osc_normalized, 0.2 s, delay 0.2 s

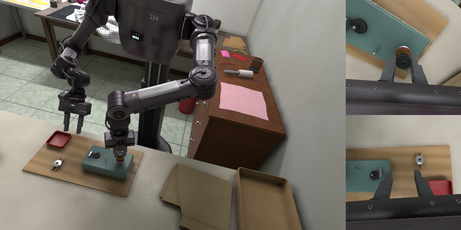R 499 -145 181, 53 10 -84, 18 -98 0, 41. L 491 66 124, 0 0 -100, -54 84 0, 26. Camera 937 317 840, -73 -11 -67, -30 94 17

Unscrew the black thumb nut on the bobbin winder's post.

[0.000, -0.001, 0.000, 0.000, 0.000, 0.000, 0.26, 0.001, -0.003, 0.001, 0.003, -0.001, 0.664, 0.63]
